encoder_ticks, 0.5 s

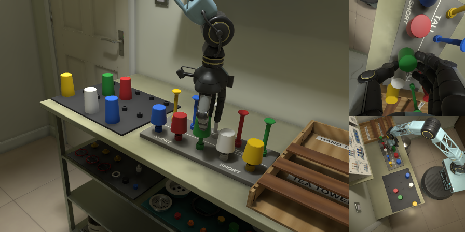R joints 37 46 -2 89 7 44 -69, 663 -454 134, 6 4 -100, 90 43 7, 42, tips 0 -32 175, 30 27 177, 0 33 178, -30 26 177. Torso joints 609. Camera -3 -940 540, 66 61 -44, 70 -71 6
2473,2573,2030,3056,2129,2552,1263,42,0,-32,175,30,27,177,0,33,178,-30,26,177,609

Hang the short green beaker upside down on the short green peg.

2474,2590,2033,3058,2130,2532,1261,44,0,-33,176,30,28,177,0,34,178,-30,28,177,609
